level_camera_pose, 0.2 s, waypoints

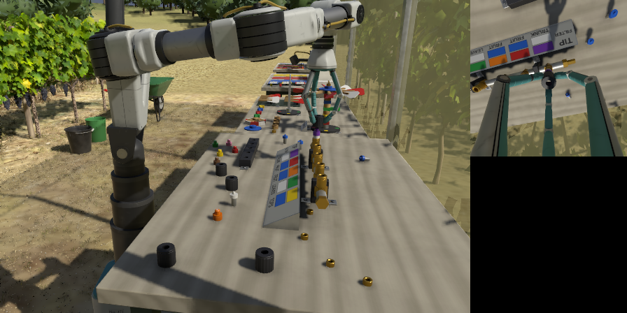R 247 243 1090, 0 100 0, 81 0 59, 26, tips 0 -18 199, 16 10 199, -18 11 199. Base. Camera 387, 0 31 95, 100 0 0
R562561523500600500581500559026t500500500i500500500m500500500 B500500500

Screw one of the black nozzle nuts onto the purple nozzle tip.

R561563523500600500581500558011t500512497i483491494m517490494 B500501500
